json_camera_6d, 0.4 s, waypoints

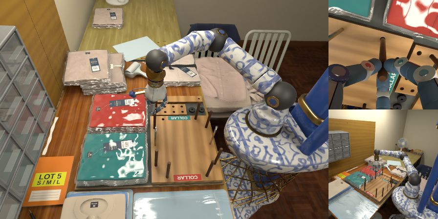R -40 1 927, -5 67 74, 20 -72 66, 6, tips 0 -11 146, 8 5 146, -11 6 146. Base. Camera 856, 5 -67 -74
{"arm": {"position": [-0.040, 0.001, 0.927], "rotation": [-0.978, -0.184, 0.095, 0.200, -0.723, 0.662], "gripper": 0.006, "thumb": [0.000, -0.011, 0.146], "index": [0.008, 0.005, 0.146], "middle": [-0.011, 0.006, 0.146]}, "base": [0.000, 0.000, 0.000]}

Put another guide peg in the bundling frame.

{"arm": {"position": [-0.042, 0.013, 0.938], "rotation": [-0.978, -0.184, 0.095, 0.200, -0.722, 0.663], "gripper": 0.000, "thumb": [0.000, 0.000, 0.140], "index": [-0.006, -0.004, 0.136], "middle": [0.003, -0.001, 0.137]}, "base": [0.000, 0.000, 0.000]}
